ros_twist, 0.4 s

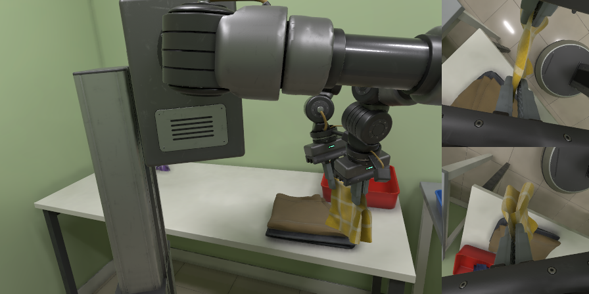R 421 -49 271, 11 23 -97, -98 -13 -14, 3. L 408 45 271, 16 -19 -97, -98 -13 -14, 8. Base. Camera 46 -679 636, 8 95 -30, 99 -11 -8

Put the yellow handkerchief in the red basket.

right_twist: {linear: {x: 0.000, y: 0.000, z: 0.000}, angular: {x: 0.00, y: 0.00, z: 0.00}}
right_gripper: {position: 0.000}
left_twist: {linear: {x: 0.000, y: 0.001, z: 0.000}, angular: {x: 0.00, y: 0.00, z: 0.00}}
left_gripper: {position: 0.000}
cmd_vel: {linear: {x: 0.287, y: 0.000}, angular: {z: -0.001}}
